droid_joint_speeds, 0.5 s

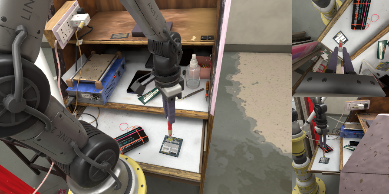R joints -23 -14 49 114 0 32 31, 240 102 153, 0 0 -100, 13 99 0, 15. Camera 27 -240 598, 30 69 -66, 86 -49 -12

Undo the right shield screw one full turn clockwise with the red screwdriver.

[0.07, 0.04, -0.02, -0.03, -0.01, 0.01, -2.12, 1.00]
